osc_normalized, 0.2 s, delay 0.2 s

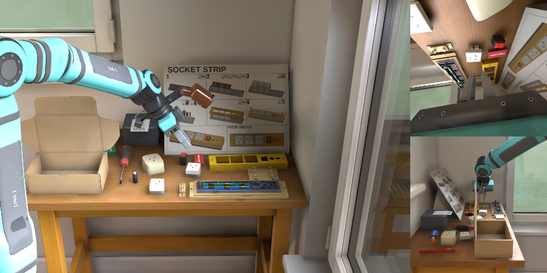R 686 5 115, 40 -38 -84, 68 73 -1, 15. Base. Camera -410 -989 918, 68 57 -47, 64 -77 0

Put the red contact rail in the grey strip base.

[-0.043, 0.299, -0.006, 0.069, 0.097, 0.167, 0.72, 0.000, 0.000, 0.000]
